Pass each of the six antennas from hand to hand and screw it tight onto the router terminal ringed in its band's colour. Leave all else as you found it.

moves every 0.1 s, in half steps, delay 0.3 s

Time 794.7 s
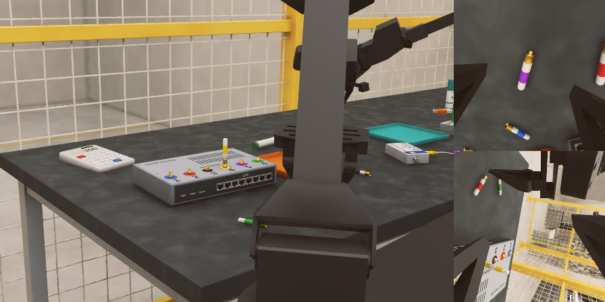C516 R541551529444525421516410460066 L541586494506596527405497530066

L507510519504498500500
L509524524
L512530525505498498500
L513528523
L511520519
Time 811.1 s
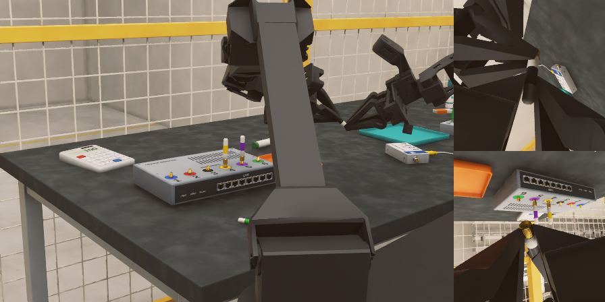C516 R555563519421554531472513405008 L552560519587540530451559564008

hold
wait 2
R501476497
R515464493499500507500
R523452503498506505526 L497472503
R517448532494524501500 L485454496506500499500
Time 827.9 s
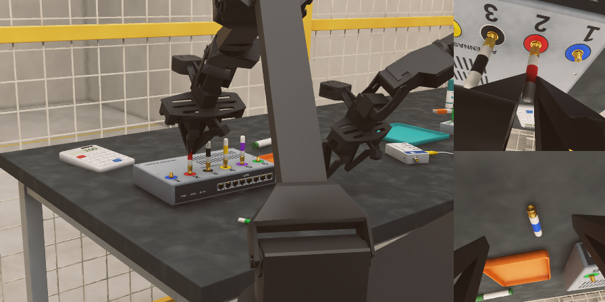C516 R553587524467588534429500430066 L484575516475585547410496457007

L497486503504570498500
L496488506503550497500
L495484509
L495460513508506498500
L493436519516500501500
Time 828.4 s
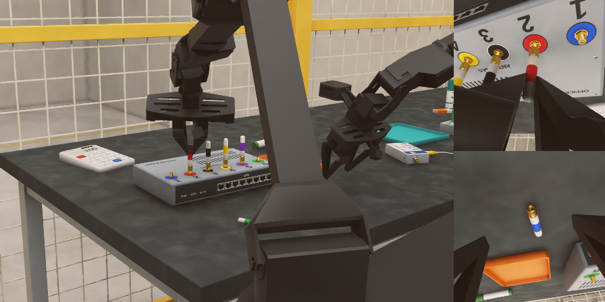C516 R553587524467588534429500430066 L484575515502585552401494514007

L493430519517498503500
hold
hold
hold
R485494505500500504460
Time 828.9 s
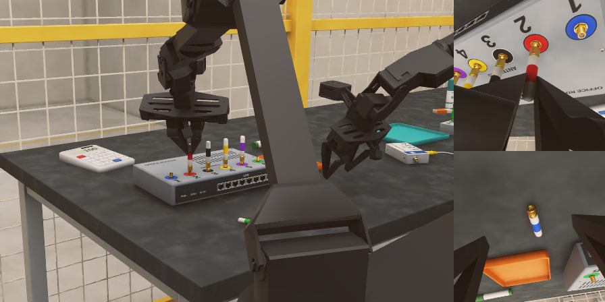C516 R553587524467588534429500430066 L484575515505585552402495517007

R476504509
R466516513499500507500
R461520516
R465520514
R474516510501502506500
R483512506500502504500
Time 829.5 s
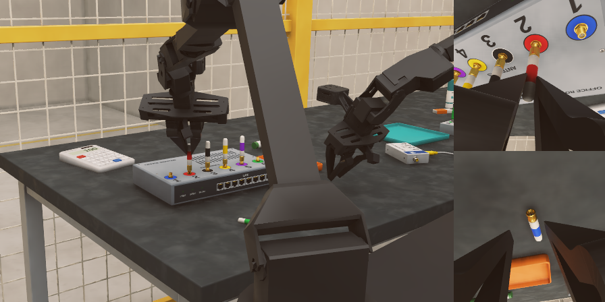C516 R551591525467588534429500430026 L484575515505585552402495517007

R490506502500500504474
R490498502
hold
hold
hold
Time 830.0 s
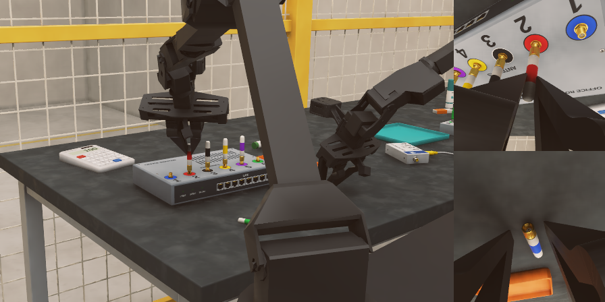C516 R549596526466588534428499430008 L484575515505585552402495517007

R498498505
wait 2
R492462502500502504500 L496446515512500503500
R488426497500500509500 L498460510508500503517
R491392495503498512500 L497462508
R488362488508492518500 L497460508
R475350470520480535500 L498442501
R462356447531466548500 L501420493508500498540
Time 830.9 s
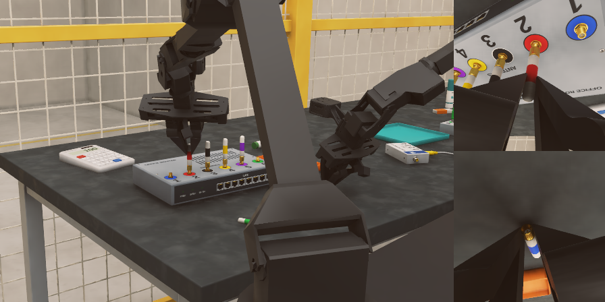C516 R549593527467588535428500430008 L484575515505585552402495517024

R455364417535456557500 L519392480505500487540
R455372397532448556500 L542374472500500471512
R467388403523452546500 L577390467491502451500
R478408424516460535500 L609414470483506435500
R487430458509476524500 L636428475479512421500
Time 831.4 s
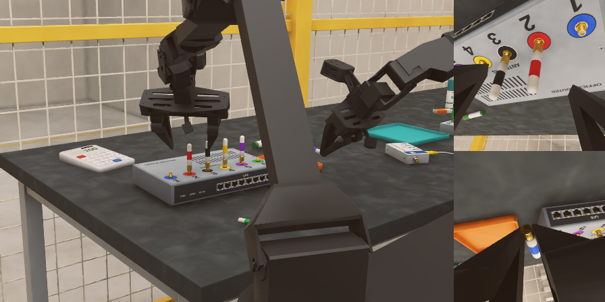C516 R544573519442571540441497419008 L486570513508586551402499517066

R493446481 L650434482477516412500
L657458492473522402500
L650474502471524399500
L623482505477522412500
L587482508485518430500
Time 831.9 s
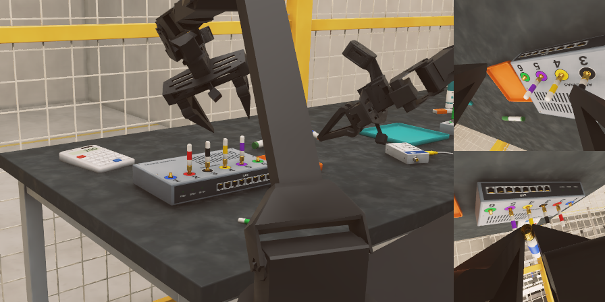C516 R541565507424557532459498409008 L512559506558575532419555518066

L550478508493512457500
L523478507
hold
hold
L514488507505500496460
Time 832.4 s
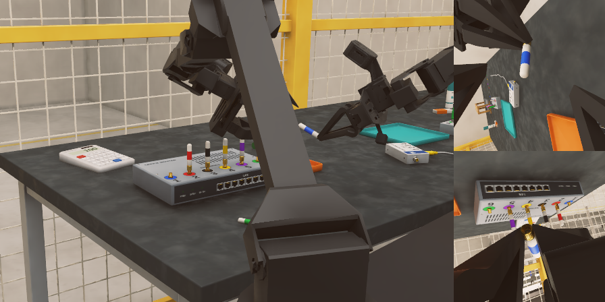C516 R541565507424557532459498409008 L529560507588546516452587514066

L526496508503498497460
L543504511503498497467
L556510512500500496500
L552508509
L540504506
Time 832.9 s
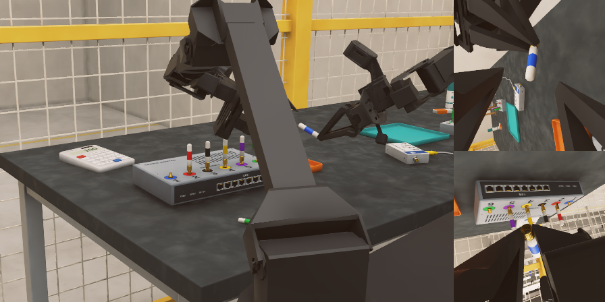C516 R541565507424557532459498409008 L531561508589543516454588513024

hold
L507492506504498498500
hold
L502488504504498498476
hold
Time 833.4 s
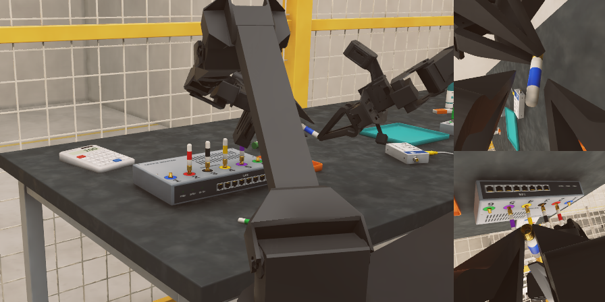C516 R541565507424557532459498409008 L538564508589542515456589513024

hold
hold
hold
hold
R495476498498500505500
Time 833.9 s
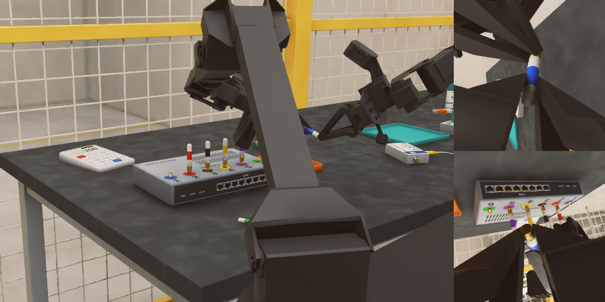C516 R541565507424557532459498409008 L538564508589542515456589513008

hold
hold
hold
R495476498500500504532
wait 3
R501468497499500507500
R518452492
R533450505497506499526 L496476502504500500500
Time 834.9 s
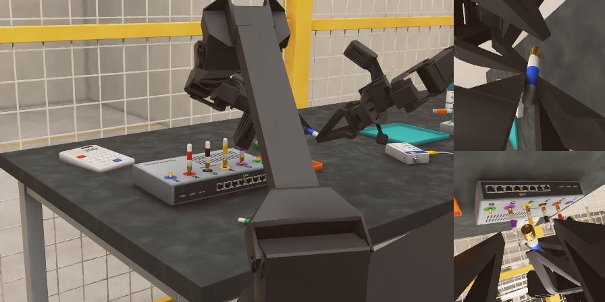C516 R541565507424557532459498409040 L538564508589542515456589513008

R538472540494522478500 L484454499510500502500
R537510576487534453500 L461452496506496513500
R534544592472538429500 L429478495493482538500
R528564580451530417500 L400502497481466564500
R523564536427510417500 L377518499479452584500
R511536486405488431500 L362516502483448593500
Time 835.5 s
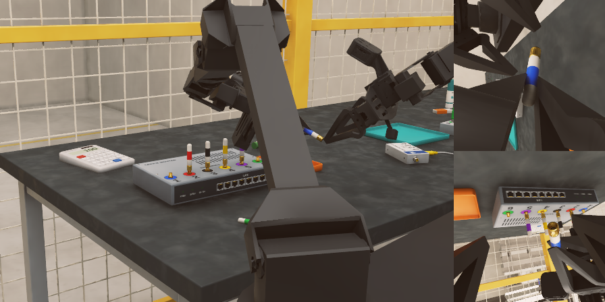C516 R548566513439569539451506413066 L536565508588545515453588511008

R490494445390468456500 L351496500495448595500
R469452428384456483500 L344470501507450592500
R454414429385450509500 L344442501517454589500
R445382442387448532500 L348416504526458585500
R442354465394450551500 L357398509533464582500
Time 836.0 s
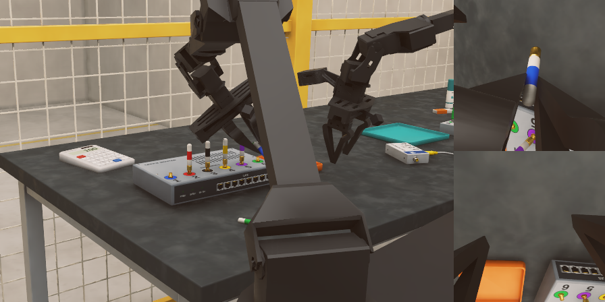C516 R552577516489598483459480411066 L507575506535590526414542471008

R445344486404456564500 L376408513536474574500
R456352505424466564500 L412460518529486555500
R469380510443478553500 L448508522520496535500
R483416506466488536500 L476528520
R491448500482494519500 L491532515
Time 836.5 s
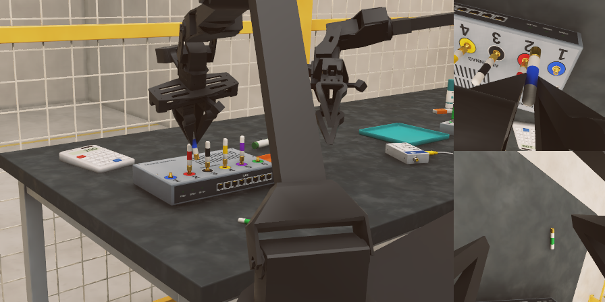C516 R543558509485563424500423436066 L481567507482590540413504451008

L500520509502502504500
L501502506
hold
hold
L499484512505500502500
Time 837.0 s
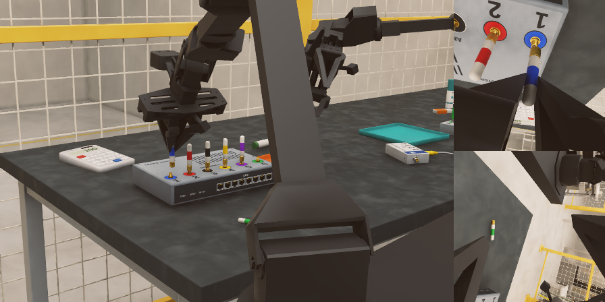C516 R540548510481544412518414453066 L476573509473585544413498451008

L497480517508500503500
L495480522511500504500
L496478524511502504500
L496480520
hold
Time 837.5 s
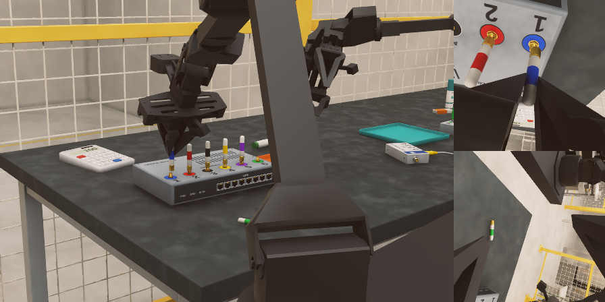C516 R540548510481544412518413453066 L476574510472585545413497451008

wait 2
L498480514
L498484514
L498494510505500502500
L498500505503500501500
L499504503500500500500
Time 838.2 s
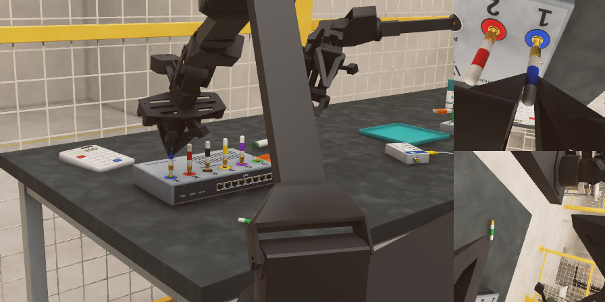C516 R540548510481544412518413453066 L475575511472584546413497451008

L501504497498504501500
L500484500503526501500
L499468503506550504500
L501476502505568502500
L498486501502572499500
